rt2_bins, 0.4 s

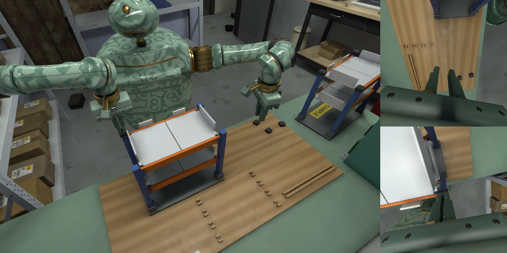R 367 -110 330, 1 0 -100, 25 -97 0, 4. L 389 381 296, 0 0 -100, -100 4 0, 21. Base. Camera 883 43 813, -69 11 -71, 20 98 -5

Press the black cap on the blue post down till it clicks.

0 129 128 134 128 127 128 238 128 128 128 128 128 128 207 128 128 128
